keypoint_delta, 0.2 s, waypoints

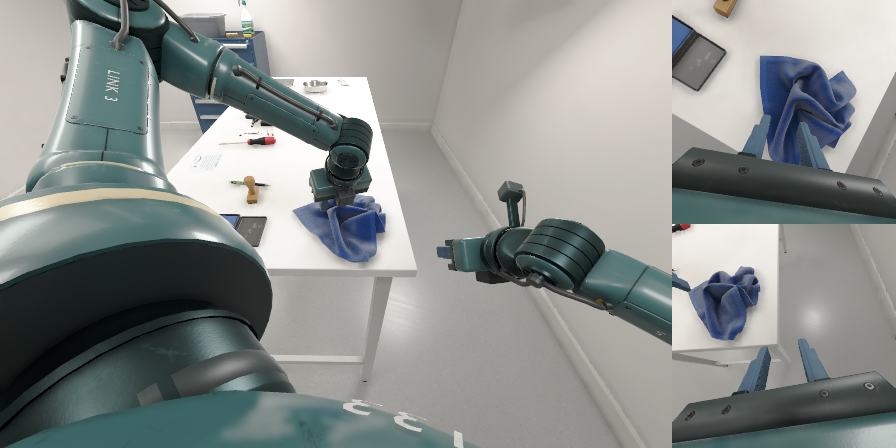R 220 368 343, -9 72 69, 99 0 13, 40. L -6 372 490, -14 89 43, 95 0 32, 38. Camera 1307, 0 66 75, 100 0 0

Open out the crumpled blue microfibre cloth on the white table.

R478513506493499496492499502 L484507531485499505484500484
